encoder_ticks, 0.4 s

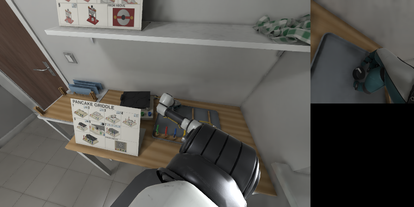R joints -3 41 84 3 -86 80, 316 -597 873, -18 -2 -98, 12 -99 0, 30, tips 15 16 124, 15 79 125, 6 43 75, -10 40 66, -21 39 60. Torso joints 452. Base. Head -49 46. Camera 43 -67 1556, 46 -52 -72, -75 -66 0
2011,2516,3008,2081,1073,2958,30,15,16,124,15,79,125,6,43,75,-10,40,66,-21,39,60,452,0,0,2048,1494,2570

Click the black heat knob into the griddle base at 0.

2011,2516,3008,2081,1072,2958,21,15,22,124,15,72,125,6,43,74,-10,40,66,-21,39,59,452,0,0,2048,1494,2570
